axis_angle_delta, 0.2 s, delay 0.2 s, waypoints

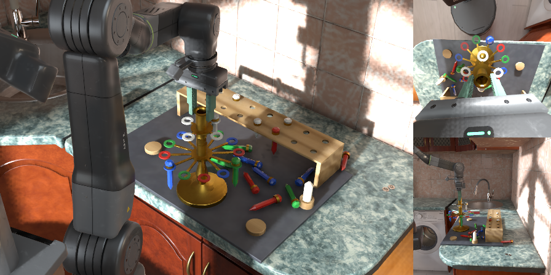R 463 -28 255, 0 0 -100, 20 98 0, 37. Base. Camera -538 -454 996, 74 30 -60, 38 -92 0

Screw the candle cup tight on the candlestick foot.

position: -0.1 0.1 0.0; rotation: 0.40 -0.23 -0.88 0.2; gripper: 3.2
base: 0.0 0.0 0.0
